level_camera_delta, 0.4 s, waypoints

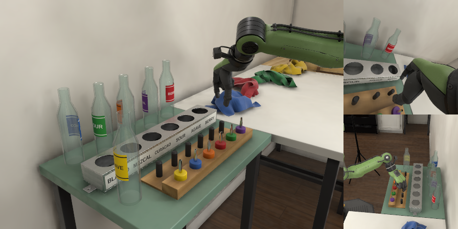R 143 285 814, -1 100 5, -23 -5 97, 31, tips 15 15 125, 15 78 125, 6 44 75, -10 40 66. Base. Camera 1237, 0 38 92, 100 1 0

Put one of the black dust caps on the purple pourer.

R508562523495506499494t500505500i500494500m500500500r500500500 B500500500
